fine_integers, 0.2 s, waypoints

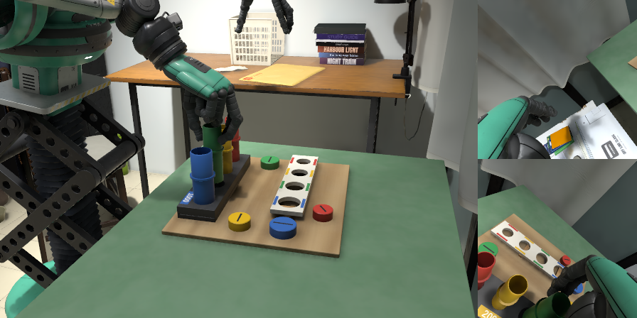R 503 -270 124, 0 1 -100, 100 3 0, 24, tips 15 25 125, 24 64 126, 5 65 125, -10 43 56, -22 42 51. L 494 154 240, 0 0 -100, -100 0 0, 96, tips 15 12 123, 21 -106 124, 4 -106 125, -13 -107 122, -28 -104 102. Camera 736 -928 378, -25 88 -40, 96 26 -3
50299,-26956,12360,-21873,-22462,-103,2428,1494,2513,12455,2411,6385,12602,542,6498,12488,-984,4279,5588,-2166,4163,5089,49448,15360,24031,22218,-22195,-10,9600,1510,1201,12308,2107,-10570,12422,400,-10625,12528,-1252,-10685,12157,-2814,-10441,10220

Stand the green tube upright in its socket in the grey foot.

50155,-26880,12218,-21848,-22457,-69,946,1700,4402,11953,2212,5259,12273,588,5760,12198,-998,4234,5605,-2093,4082,5153,49442,15353,24040,22204,-22217,-8,9600,1510,1201,12308,2107,-10570,12422,400,-10625,12529,-1252,-10684,12157,-2814,-10441,10220
